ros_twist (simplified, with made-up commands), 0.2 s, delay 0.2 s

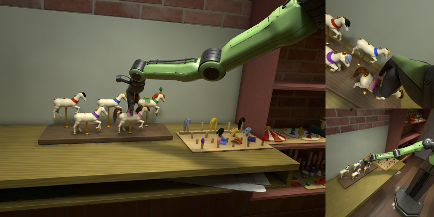R 475 -689 138, 0 -5 -100, 2 -100 5, 25, tips 15 19 125, 15 75 125, 6 43 72, -10 40 64. Base. Camera 590 330 412, -24 -94 -25, -97 23 7

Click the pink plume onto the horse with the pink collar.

twist: {linear: {x: 0.000, y: 0.002, z: 0.076}, angular: {x: -0.05, y: 0.05, z: -0.05}}
gripper: {position: 0.026}
thumb: {thumb_x: 0.000, thumb_y: 0.000, thumb_z: 0.000}
index: {index_x: 0.000, index_y: 0.000, index_z: 0.000}
middle: {middle_x: 0.000, middle_y: 0.000, middle_z: 0.000}
ring: {ring_x: 0.000, ring_y: 0.000, ring_z: 0.000}
cmd_vel: {linear: {x: 0.000, y: 0.000}, angular: {z: 0.00}}
